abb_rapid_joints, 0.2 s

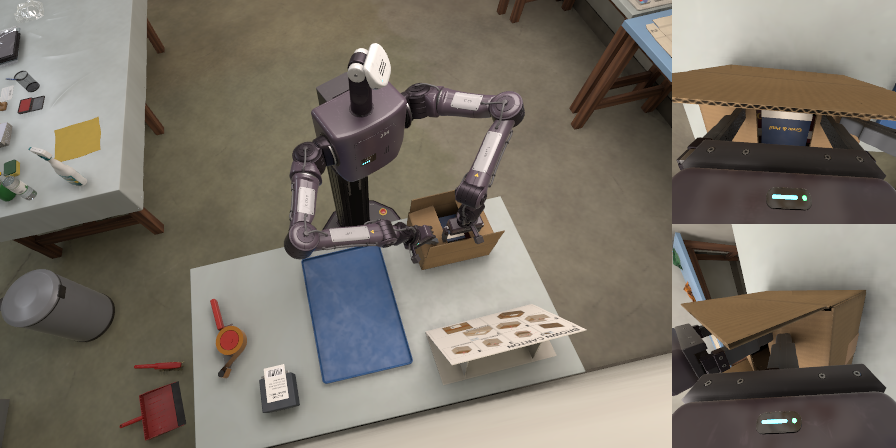R joints 95 36 -118 115 -20 -8 -1, 452 57 158, 23 67 -70, -23 -66 -71, 0. L joints 111 30 -122 101 -67 14 -41, 485 146 164, 0 1 -100, -33 -94 -1, 110. Torso joints 785. Base. Camera 830 -444 1492, -43 15 -89, 51 86 -10
T_ROB_R: MoveAbsJ [94.8,36.3,-117.8,114.6,-19.7,-8.1,-1.4], vmax, fine, tool0;
T_ROB_R: g_MoveTo 0.0;
T_ROB_L: MoveAbsJ [111.3,30.4,-121.8,101.1,-66.8,13.5,-40.7], vmax, fine, tool0;
T_ROB_L: g_MoveTo 109.7;
Set_torso [785.1];
Set_base [0.0,0.0,0.0];

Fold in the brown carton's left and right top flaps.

T_ROB_R: MoveAbsJ [95.6,39.0,-118.0,117.6,-20.5,-8.6,-1.8], vmax, fine, tool0;
T_ROB_L: MoveAbsJ [108.4,29.7,-122.5,100.2,-64.7,11.5,-40.5], vmax, fine, tool0;
T_ROB_L: g_MoveTo 109.9;
Set_torso [787.0];
Set_base [0.1,-0.1,0.0];
